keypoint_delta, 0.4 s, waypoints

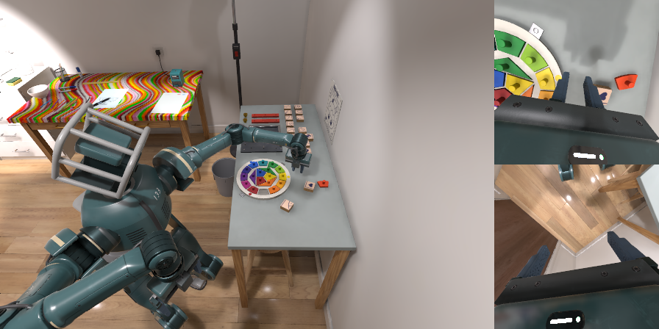R -197 684 250, 0 100 0, 53 0 85, 110. L 206 901 877, 8 98 19, 92 0 -40, 28. Base. Camera 967, -3 70 71, 100 4 0

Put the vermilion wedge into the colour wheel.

R500500500500500500500500500 L604510443523492508534492526 B500500500
